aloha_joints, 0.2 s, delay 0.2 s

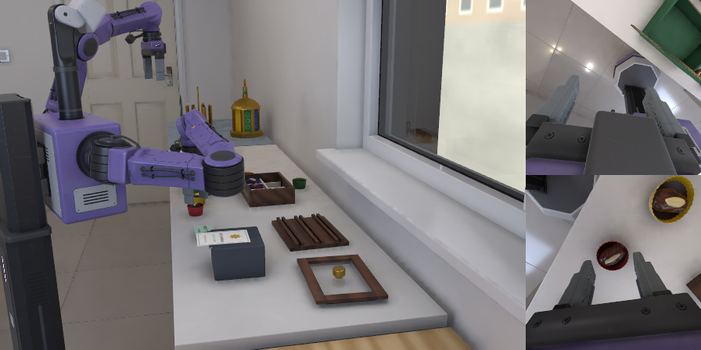R joints 83 57 106 137 52 124 -76, 336 -155 55, 0 1 -100, 92 39 0, 55. L joints 169 -14 -32 78 61 -124 16, 441 333 370, 0 0 -100, 0 -100 0, 94. Torso joints 603. Base. Camera -341 -1511 509, 54 80 -25, 83 -56 -2
[2.957, -0.237, -0.551, 1.357, 1.056, -2.163, 0.282, 1.00, 1.441, 1.003, 1.859, 2.398, 0.906, 2.160, -1.328, 0.58, 0.603, 0.000, 0.000, 0.000]

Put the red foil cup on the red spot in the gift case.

[2.957, -0.237, -0.552, 1.357, 1.056, -2.162, 0.282, 1.00, 1.405, 1.011, 1.830, 2.407, 0.877, 2.117, -1.308, 0.58, 0.603, 0.000, 0.000, 0.000]
